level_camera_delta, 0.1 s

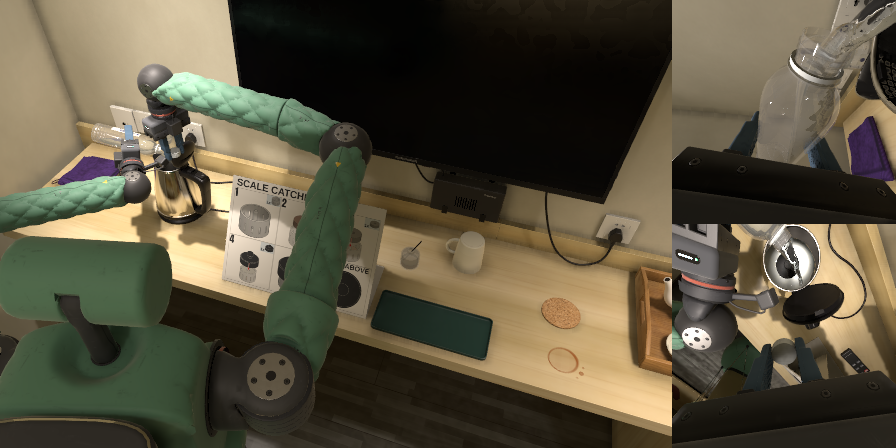R -431 906 1186, 0 100 0, 66 0 75, 29. L -600 956 1318, -29 -9 95, -20 98 3, 54. Base. Camera 1205, 0 70 71, 100 0 0

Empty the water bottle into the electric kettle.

R500500500500500500471 L501497500501500503496 B500500500
